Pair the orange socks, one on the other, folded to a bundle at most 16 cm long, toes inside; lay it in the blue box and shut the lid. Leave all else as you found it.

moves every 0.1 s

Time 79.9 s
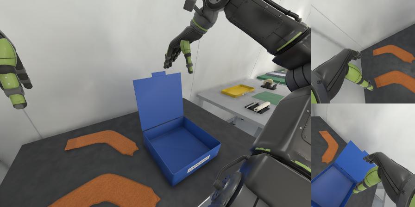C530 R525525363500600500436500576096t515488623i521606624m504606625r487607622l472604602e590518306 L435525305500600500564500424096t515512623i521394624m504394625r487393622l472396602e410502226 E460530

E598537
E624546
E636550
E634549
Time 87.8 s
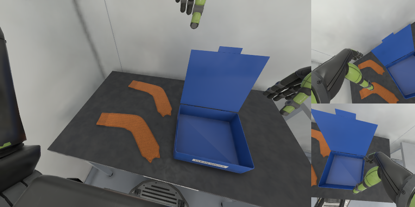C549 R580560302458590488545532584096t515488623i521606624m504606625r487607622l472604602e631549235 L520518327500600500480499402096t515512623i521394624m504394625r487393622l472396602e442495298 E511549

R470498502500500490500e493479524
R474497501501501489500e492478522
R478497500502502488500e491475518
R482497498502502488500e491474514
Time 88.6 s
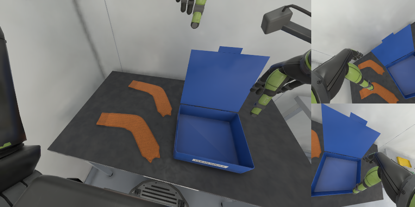C549 R567559303489599495557510582096t515488623i521606624m504606625r487607622l472604602e623528249 L520517327500600500480499402096t515512623i521394624m504394625r487393622l472396602e443495298 E511549

R495497497503502492500e492482503
R497497497503502493500e493486502
R498498498502502495500
R498498498501501497500e496492500
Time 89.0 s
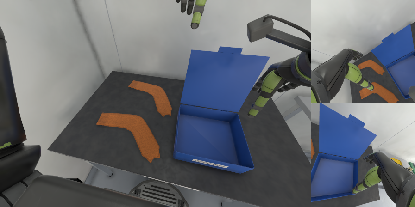C549 R566559302498600499560502580096t515488623i521606624m504606625r487607622l472604602e620522250 L520518327500600500480499402096t515512623i521394624m504394625r487393622l472396602e443495298 E511549

R498498499501501498500
hold
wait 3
R498498498
hold
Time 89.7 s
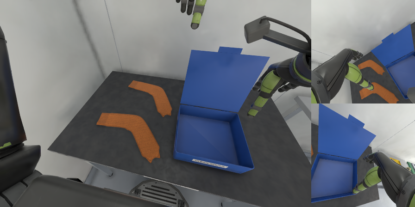C549 R566559302499600500561501579096t515488623i521606624m504606625r487607622l472604602e620521250 L520518327500600500480500402096t515512623i521394624m504394625r487393622l472396602e443495298 E511549

hold
R496500500t500501500i500499500m500499500r500499500l500499500 L497501501t500499500i500501500m500501500r500501500l500501500
R487506506500502499500t500512501i500488501m500488500r500488500l500491505e489487509 L488514513500501500500t500489501i500512501m500512500r500512500l500509505
R478513513500504499500t500511501i500487501l500492504e480482520 L478528527i500513501l500508504
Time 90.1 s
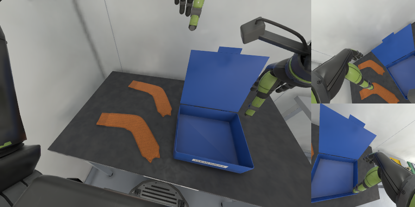C549 R564560303500600500562500579096t515491624i521602625m504603625r488603622l472602603e617518252 L519520330500600500479500402096t515509624i521398625m504397625r488396622l472398603e440497300 E511549

R473516518500505499500t500514501i500487501m500488500r500489500e477486528 L472534534500501500500t500485501i500513500m500512500r500512500
R472518518500505500500t500513500i500488500m500488500r500488500l501490504 L473535534500502500500t500487500i500512500m500512500r500512500l501510504
R473518516500505500500t500513500i500489500m500488500r500488500l500487502 L475535533500502500500t500487500i500512500m500512500r500512500l500513502
R475517515501505500500t500512500i500490500m500488500r500488500l500487501 L476534531501502500500t500488500i500513500m500512500r500512500l500513501
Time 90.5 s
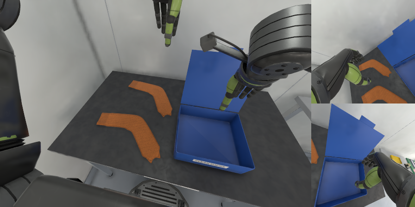C549 R553568311500600499568500574062t515509624i521584626m504586625r488586622l473587610e607514265 L508535344500600499477499403062t515492624i521416625m504414625r488414622l473413610e430507306 E511549

R475517515501505500500t500511500i500489500m500488500r500488500l500490500 L475534531501502500500t500488500i500511500m500512500r500512500l500510500
R474517516501505500500t500503500i500498500m500499500r500494500l500498499 L475534531t500496500i500502500m500501500r500506500l500503499e479522507
R473517517500505500500t501513498i500493499m500497499r500494500l500497500 L475534532500501500500t501487498i500506499m500503499r500505500l500503500e481521506
R474517516500505500500t500502500i500497500m500496500 L475534532500502500500t500501500i500501500m500501500e482523506
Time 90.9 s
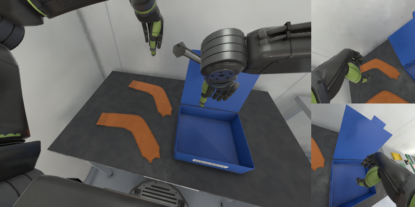C549 R542575318501600500573500568045t515518624i521577626m504579625r488576622l473578609e595515278 L498551359500600500475500403043t515481624i521425625m504421625r488424622l473422609e420517310 E511549

R475517516500506500500t500502500i500497500m500498500r500498500 L475534533t500490498i500507499m500506499
R475517516501506500500t501512498i500491499m500494500 L475534532501502500500t499503501i500500501m500504501r500501500
R476518517501505500500t500499500i500500499m500498500 L476534531t500493499i500503500m500501500
R477519517500506500500i500502500e470510518 L477535531501502500500t500504501i500497500m500501500
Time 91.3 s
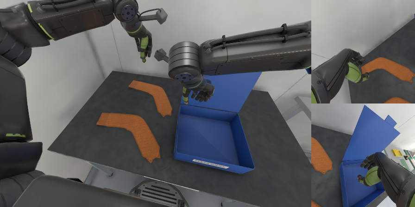C549 R531584326501600500579499562028t516528623i521569625m504573625r488574622l473576609e582518288 L487566373500600500472500404035t515477624i521428625m504426625r488426622l473424609e414527312 E511549

R479520518500507500500m500501500 L478536530i500498500
R480521518501507500500 L477536530500501500500e495521504
R481522519501508501500 L478536530500502500500e498519504
R482523520501509501500 L479536529501502500500
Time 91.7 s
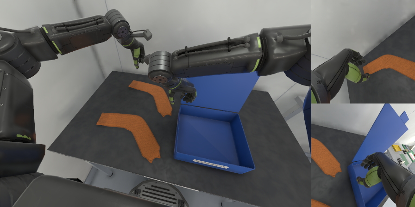C549 R523592333501600500584499554038t515521624i521574625m504574625r488574622l473576609e568524295 L479580386500600499470499405038t515479624i521426625m504427625r488426622l473424609e412536314 E511549

R483524521501509500500e473531515 L479538528501502500500
R484525521501509500500e475540515 L478538528
R485526521500510500500e476545512 L479538528501501501500
R486526521501510500500e472544509 L480538527501502501500
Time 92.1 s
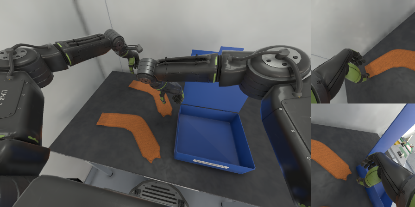C549 R514604344501600499592499540038t515520624i521574625m504574625r488574622l473576609e557540300 L468600400500600500467500406038t515479624i521426625m504427625r488426622l473424609e414546317 E511549

R487528520501510500500e472543504 L482539525501502500500
R490531518501509500500e472542501 L483541522501501500500e510517504
R497536512501508499500e477542498 L488542514e518528506
R503538507502506498500e484539496 L495539508e516532504
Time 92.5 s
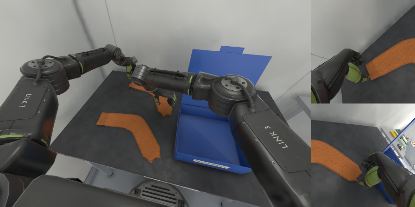C549 R510618352502600500596498526038t515520624i521574625m504574625r488574622l473576609e546558301 L461617410500600500465500406038t515479624i521426625m504427625r488426622l473424609e420556319 E511549

R506536504501504499500e489531495 L499538501500501501500e513527502
R506532502501502499500e491526495 L501532499e511520500
R504524500e493522495 L501524498e509516501
R501518498 L500517498e508512500
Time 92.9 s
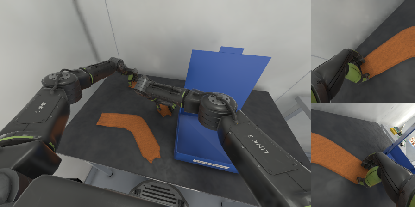C549 R512633354504600500597496522038t515520624i521574625m504574625r488574622l473576609e543570299 L461633411500600500464500407038t515479624i521426625m504427625r488426622l473424609e425566320 E511549

R501510498 L500509498
Lm500499500
Rt499498501 Lm500499501
Lt500502500
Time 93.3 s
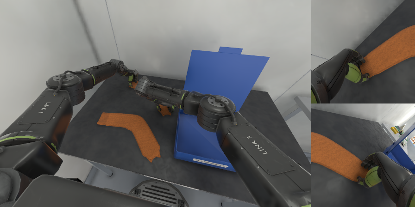C549 R512633355502600502597497522037t515522623i521574625m504574625r488574622l473576609e543571301 L461633413500600501464501407038t515479624i521426625m504427625r488426622l473424609e426567322 E511549

R502509499t499498501r500497500l500496500 L500508498t500501500r500503500l500503500
R502506499t500507500i500495500m500498500r500494500l500494500 L500505498t501492499i500504500m500501500r500506500l500506500
R502504499t501516497i500491498m500495499 L500503498t501483497i500508499m500503499
R502503499t502526493i500486497m500493498 L500502498t502474493i500513497m500506498
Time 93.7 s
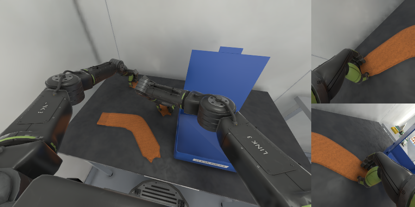C549 R512633355502600501597498522029t515526623i521569625m504572625r488569622l472571609e543571300 L461633412500600501464501407029t515473623i521429625m504428625r488431622l473429609e426567321 E511549

Rt503524492i500487496m500492498r500497500l500497500 Lt502476492i500514496m500508498r500503500l500503500
Rt502516495i500490498m500493499r500496500l500496500 Lt502484494i500511497m500507499r500504500l500504500
Ri499493499m500494500r500495500l500495500 Li500507499m500506500r500505500l500505500
Rt500507498i499493499m500496500r500495500l500495500 Lt501494498i499507499r500504500l500504500
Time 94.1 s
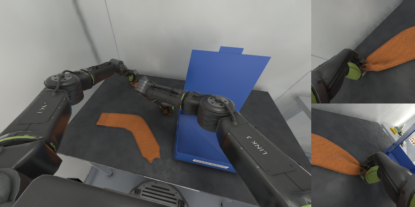C549 R512634354504600501597496522000t517546618i521560623m504563623r488565622l472567609e543571299 L460634412500600501464501407001t517454618i521439623m504437623r488435622l472433609e425567320 E511549

Rt501508497i499491498m500496500r500495500l500495500 Lt501492498i499509499m500504500r500504500l500504500
Rt501510496i500490497m500496499r500496500l500496500 Lt501491497i499509498m500504499r500503500l500503500
Rm500495499r500497500l500496500 Lt501490496i500510497m500505499r500504500l500504500
R500498498t501511496i500489497r500498500 L500498498t501488495i500511496m500505499r500504500l500504500
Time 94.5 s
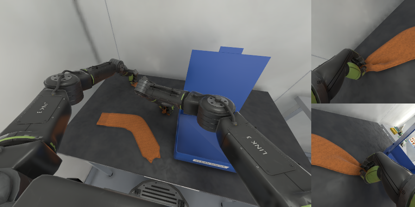C549 R512633354504600501597496522000t517546619i521559624m504559623r488559622l472561609e542571299 L461633412500600501464501407000t517454619i521440624m504439623r488439622l472437609e425567320 E511549

R500493498r500498500 L500494498
R501487498t501512495i499488496m500496499r500498500l500498500 L501487498i499512496m500505499
R501480498t501513494i499487495m500496499r500497500l500498500 L501479498t501488495r500501500l500501500
R501472498l500498500 L501471497i499513496m500505499r500501500l500501500
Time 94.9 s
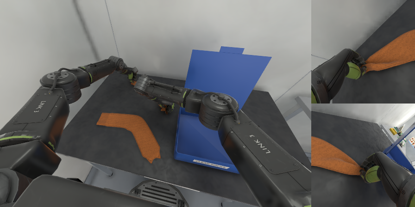C549 R512629354504600501597496522000t517546620i521560624m504557623r488557622l472559609e544569299 L461629411500600500464500407000t517454620i520440624m504442624r488442622l472441609e423564320 E511549

R500463499i500486495m501496499 L501462498t501487494r500502500l500502500
R500458499t501514494l500499500 L501457498t501486494i500514495m501505498
R501456499r500499500 L501455498i500515495m501505498r500502500l500502500e497477500
R501466499i498485495m500496499l500499500 L501466498
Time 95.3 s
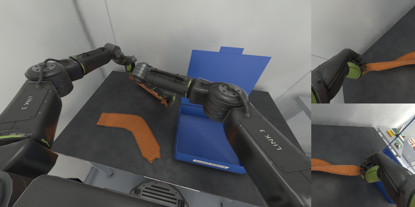C549 R512612354504600501597496523000t518546620i522560625m505556623r488555622l472557609e546561301 L460612411500600500464500407000t517453620i521440625m504442624r488444622l472443609e420555319 E511549

R501484498t501514493r500499500l500499500 L501483498t501485493m500506498
Rt501515493r500499500l500498500 Lr500501500l500501500
R501500499i500484494m500495498r500498500 Li499516495r500501500
R501499499 L501498499t501484492i499516494r500502500l500501500
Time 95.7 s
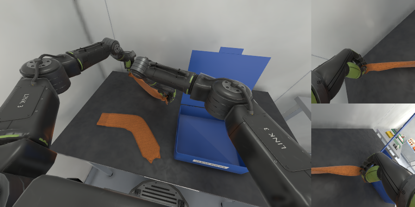C549 R512609354504600501597496522000t517546620i521560625m504555624r488554622l472556609e546559301 L460609411499600500464500407000t517454621i522440625m504444624r488446622l472444609e420553319 E511549

Rt501516492 Lm501505498l500501500
Rl501499500 Lt501483492i498516494m501506498l500501500
Ri498484494
hold
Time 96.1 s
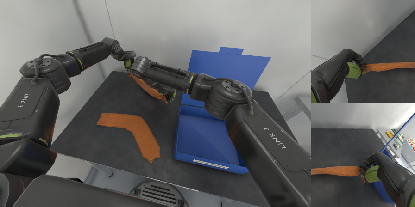C549 R512608354504600501597496523000t518546621i522559625m504554623r488553622l473554609e546559301 L461608411500600500464500407000t517453621i522441626m504444625r488447622l472445609e420553319 E511549

R503499499 L502498497i498517493r500501500l500501500
Rt501517492i498483494 Lt501482491
R502499498
Rr500499500 Lm500506497
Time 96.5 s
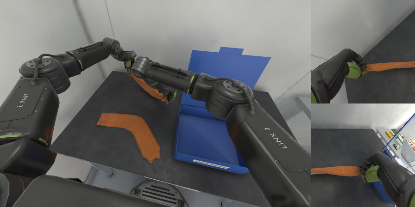C549 R512609354504600501597496523000t517546621i520559626m504554623r488553622l473554609e547559301 L461608411499600500464500407000t516453621i521441626m504444625r488448622l472446609e420553319 E511549

Rm501496499l500499500
hold
Ri500482493m501495498 L501498498
Rt501518491m500495498r500499500
Ri499482493
hold
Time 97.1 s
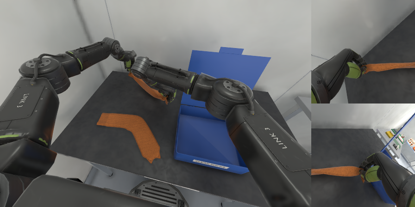C549 R512609354504600501597496523000t518546621i523559626m504553624r488551622l473553609e547559301 L461608411500600500464500407000t516453621i520441626m504444624r488448622l472446609e420553319 E511549

hold
Rl500499500
hold
R501499497e500496500 L500498495500499499500
